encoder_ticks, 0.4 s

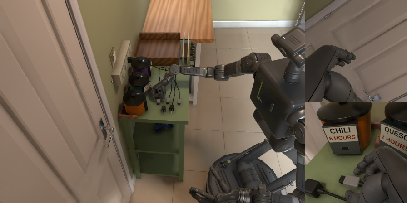R joints 16 41 6 76 78 -59 6, 525 -404 865, 16 67 -72, 97 -23 0, 21, tips 15 22 124, 15 71 125, 6 43 74, -10 40 66, -21 39 59. L joints 1 30 20 122 69 -33 69, 476 300 1141, 55 -82 16, -83 -56 -2, 96, tips 15 12 123, 21 -106 124, 4 -106 125, -13 -107 122, -28 -104 102. Torso joints 324. Base. Camera 675 698 2056, -7 -68 -73, -98 18 -7
2232,2511,2117,2914,2930,1376,2115,21,15,22,124,15,71,125,6,43,74,-10,40,66,-21,39,59,2056,2392,2273,3442,2830,1678,2836,96,15,12,123,21,-106,124,4,-106,125,-13,-107,122,-28,-104,102,324,0,0,2048

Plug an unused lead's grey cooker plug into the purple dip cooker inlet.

2231,2511,2117,2915,2930,1376,2116,12,15,28,124,15,66,125,5,43,74,-10,40,66,-21,39,59,2056,2392,2273,3442,2829,1678,2836,96,15,12,123,21,-106,124,4,-106,125,-13,-107,122,-28,-104,102,324,0,0,2048
